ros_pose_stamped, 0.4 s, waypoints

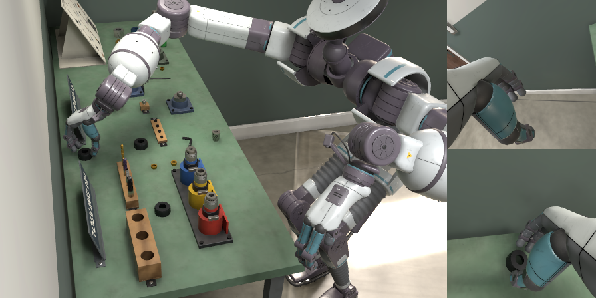R 888 -315 854, 0 0 -100, 55 -84 0, 48, tips 21 24 153, 34 92 155, 9 93 154. L 660 530 1035, 0 1 -100, -95 -31 0, 62, tips 21 -17 154, 34 -99 155, 9 -99 155. Camera 1293 1104 1851, -45 -69 -57, -85 53 4
right_pose: {position: {x: 0.8885, y: -0.3150, z: 0.8543}, orientation: {x: 0.958, y: 0.285, z: -0.001, w: 0.000}}
right_gripper: {position: 0.0481}
right_thumb: {thumb_x: 0.0214, thumb_y: 0.0243, thumb_z: 0.1531}
right_index: {index_x: 0.0341, index_y: 0.0924, index_z: 0.1546}
right_middle: {middle_x: 0.0092, middle_y: 0.0932, middle_z: 0.1544}
left_pose: {position: {x: 0.6604, y: 0.5302, z: 1.0351}, orientation: {x: -0.808, y: 0.589, z: 0.003, w: 0.002}}
left_gripper: {position: 0.0617}
left_thumb: {thumb_x: 0.0210, thumb_y: -0.0166, thumb_z: 0.1536}
left_index: {index_x: 0.0336, index_y: -0.0987, index_z: 0.1550}
left_middle: {middle_x: 0.0087, middle_y: -0.0988, middle_z: 0.1548}

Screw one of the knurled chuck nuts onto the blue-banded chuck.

right_pose: {position: {x: 0.8891, y: -0.3153, z: 0.8404}, orientation: {x: 0.958, y: 0.286, z: 0.001, w: 0.001}}
right_gripper: {position: 0.0365}
right_thumb: {thumb_x: 0.0214, thumb_y: 0.0295, thumb_z: 0.1531}
right_index: {index_x: 0.0341, index_y: 0.0841, index_z: 0.1546}
right_middle: {middle_x: 0.0087, middle_y: 0.0875, middle_z: 0.1544}
left_pose: {position: {x: 0.6606, y: 0.5303, z: 1.0350}, orientation: {x: -0.808, y: 0.589, z: 0.003, w: 0.002}}
left_gripper: {position: 0.0623}
left_thumb: {thumb_x: 0.0212, thumb_y: -0.0157, thumb_z: 0.1538}
left_index: {index_x: 0.0336, index_y: -0.0990, index_z: 0.1550}
